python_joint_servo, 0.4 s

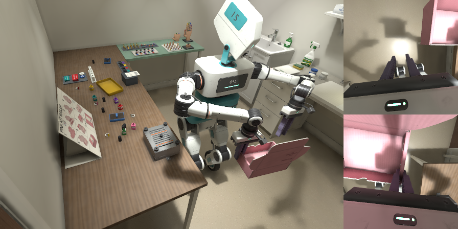R joints 103 34 -99 96 -79 88 -112, 474 -142 163, 0 0 -100, -12 -99 0, 9. L joints 85 49 -70 113 -89 95 -114, 443 171 191, 12 -15 -98, 4 -99 16, 36. Torso joints 308. Base. Camera 918 -743 953, -69 33 -64, 39 92 5
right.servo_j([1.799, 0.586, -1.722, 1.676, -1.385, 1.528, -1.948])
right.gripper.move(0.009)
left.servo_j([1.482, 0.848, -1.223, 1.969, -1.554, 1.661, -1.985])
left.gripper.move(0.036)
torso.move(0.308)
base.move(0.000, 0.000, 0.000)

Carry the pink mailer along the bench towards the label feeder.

right.servo_j([1.799, 0.590, -1.721, 1.678, -1.385, 1.525, -1.950])
right.gripper.move(0.000)
left.servo_j([1.484, 0.843, -1.225, 1.965, -1.555, 1.664, -1.984])
base.move(-0.011, 0.000, 0.057)
